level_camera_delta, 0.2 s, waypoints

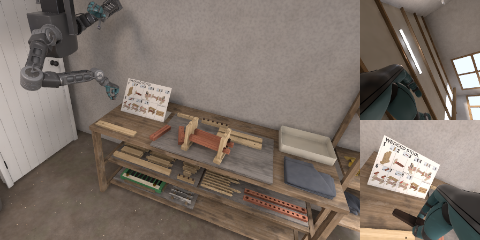R -411 726 1413, 1 100 -1, 72 0 69, 3, tips 15 35 124, 16 61 125, 7 45 62, -10 43 56. L -429 181 1355, 68 0 -74, 65 47 60, 22, tips 16 -21 124, 15 -72 125, 7 -43 74, -10 -40 66. Base. Camera 1811, 5 52 85, 100 -9 0

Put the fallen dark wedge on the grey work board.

R501499500500500500497t503515495i502483494m500500500r500500500 L501499500500500500500 B540485526
